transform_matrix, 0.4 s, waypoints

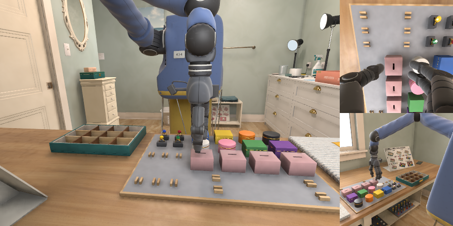R 749 65 852, -1 0 -100, -100 4 1, 62, tips 0 -43 176, 15 42 178, -15 42 178. Base. Camera 1246 64 1059, -95 -16 -26, -15 99 -2
matrix: -0.038 -0.999 -0.010 0.749 -0.999 0.038 -0.001 0.065 0.002 0.009 -1.000 0.852; gripper: 0.062; thumb: 0.000 -0.043 0.176; index: 0.015 0.042 0.178; middle: -0.015 0.042 0.178
base: 0.000 0.000 0.000

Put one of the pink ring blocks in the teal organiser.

matrix: 0.012 -1.000 -0.001 0.755 -1.000 -0.012 0.006 0.076 -0.006 0.001 -1.000 0.852; gripper: 0.063; index: 0.015 0.042 0.177
